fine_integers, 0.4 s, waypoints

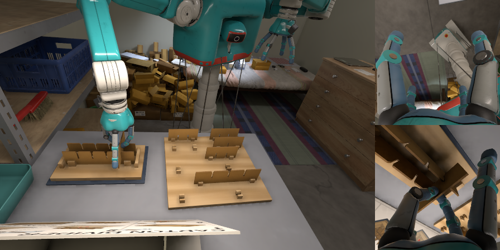R 254 -671 87, -1 0 -100, 59 80 0, 0, tips 0 -7 123, 84 0 118, 0 4 123, -84 0 118. L 348 -66 299, 0 0 -100, 0 -100 0, 126, tips 0 73 123, 73 0 123, 0 -73 123, -73 0 123. Base. Camera 684 -837 486, -57 58 -58, 66 74 9
25411,-67113,8679,-9799,-29773,-39,0,0,-712,12254,8445,0,11791,0,403,12304,-8431,0,11801,34806,-6648,29908,-31415,9,28,12610,0,7273,12311,7281,0,12307,0,-7281,12308,-7280,0,12308,0,0,0

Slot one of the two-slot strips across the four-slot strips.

25450,-67051,6857,-9833,-29840,-68,0,0,283,11578,8441,0,11805,0,-1286,11209,-8428,0,11815,34814,-6647,29904,-31414,9,21,12610,0,7274,12311,7281,0,12307,0,-7281,12308,-7280,0,12308,2,-3,0
